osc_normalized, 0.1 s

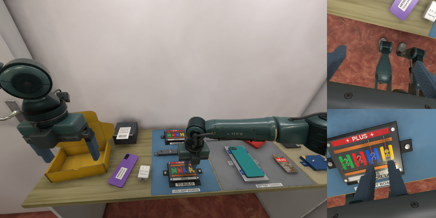R 439 -134 55, 0 -1 -100, 0 -100 1, 21. L 352 222 258, 0 0 -100, 0 -100 0, 110. Base. Camera 119 -5 537, 85 -5 -52, -6 -100 0

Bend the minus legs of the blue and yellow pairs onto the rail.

[-0.027, -0.001, -0.012, 0.000, 0.000, 0.000, 0.62, 0.000, 0.000, 0.000, 0.000, 0.000, 0.000, -1.00, 0.000, 0.000, 0.000]
